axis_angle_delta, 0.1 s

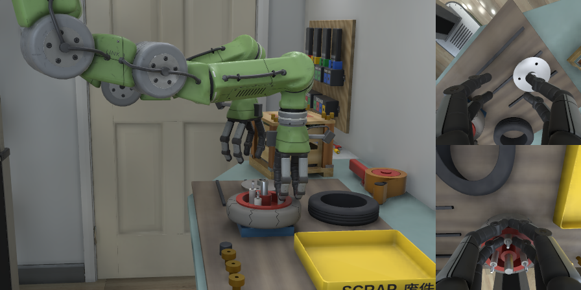R 550 -6 90, 0 0 -100, -2 -100 0, 0, tips 19 -6 146, 18 7 146, -18 12 146, -18 -15 147. L 487 228 118, 0 1 -100, 72 70 0, 58, tips 18 37 147, 18 -37 147, -18 -36 146, -18 36 147. Base. Camera 275 -1089 442, 11 97 -22, 99 -11 1

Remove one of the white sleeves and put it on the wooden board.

right position: -0.1 0.0 1.7; gripper: 0.0; thumb: 0.0 0.2 -0.1; index: 0.0 -0.4 -0.2; middle: 0.0 -0.4 -0.2; ring: 0.0 0.5 -0.2
left position: 0.0 0.0 0.0; gripper: 5.7; thumb: 0.0 0.1 0.0; index: 0.0 0.0 0.0; middle: 0.0 0.0 0.0; ring: 0.0 0.0 0.0
base: 0.0 0.0 0.0
